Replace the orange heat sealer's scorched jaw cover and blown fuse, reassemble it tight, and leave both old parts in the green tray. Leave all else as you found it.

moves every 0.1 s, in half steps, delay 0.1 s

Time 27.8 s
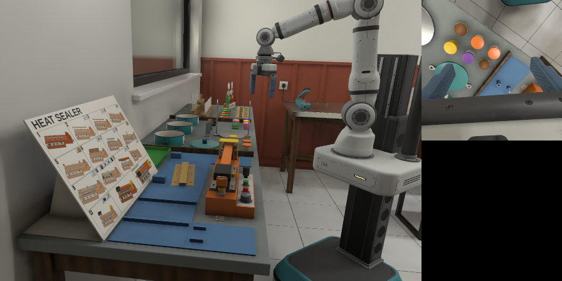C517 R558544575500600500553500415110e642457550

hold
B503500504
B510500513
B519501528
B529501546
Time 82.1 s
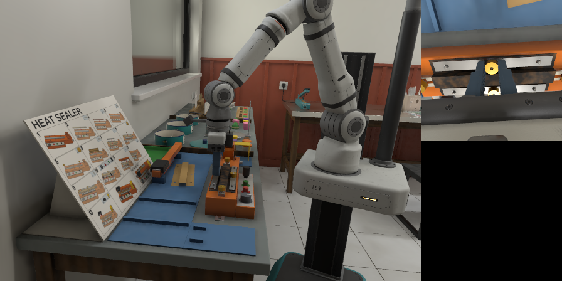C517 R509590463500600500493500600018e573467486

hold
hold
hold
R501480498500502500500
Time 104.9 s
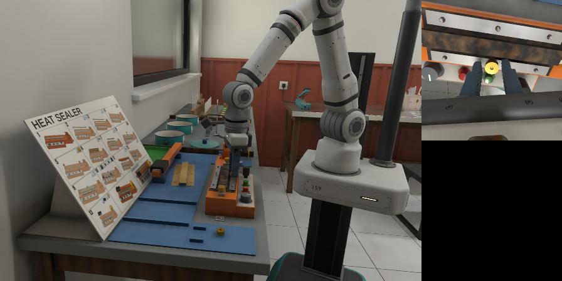C517 R522590461500600500504500600028e581464486

R502500501500616500500
R500500500500616500500
R500500500500616500500
R500500500500616500500
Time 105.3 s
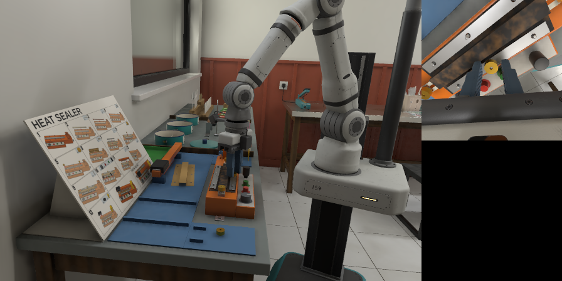C517 R522590461500600500576500565028e581464486

R500498500500616500500
R500498500500614500500
R500500500500614500500
R500500500498616499500
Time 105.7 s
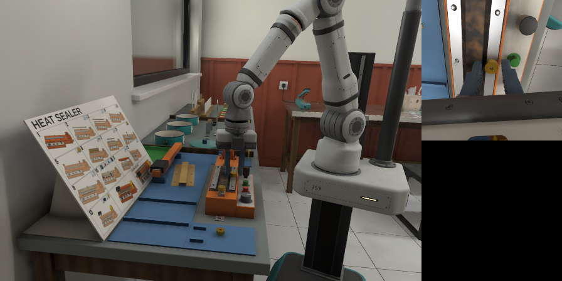C517 R522590461500600500599500487028e581464486

R500500500498616499500
R499500502500616500500
R500500500501616498500
R500500500501616498500
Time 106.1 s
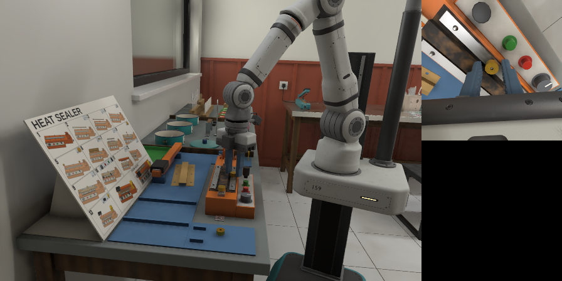C517 R522590461500600500557500418028e581464486

R500500500500616500500
R500500500500614500500
R500498500498614499500
R500500500498616499500
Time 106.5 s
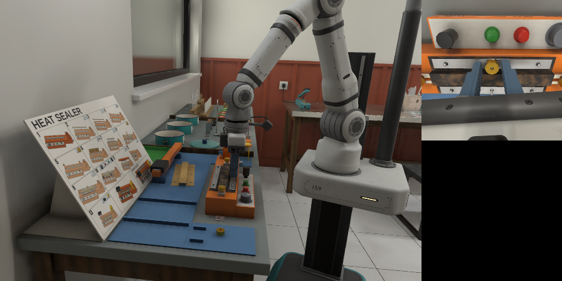C517 R522590461500600500478500403028e581464487

R500500500500616500500
R500500500500616500500
R500500500500616500500
R500500500500616500500
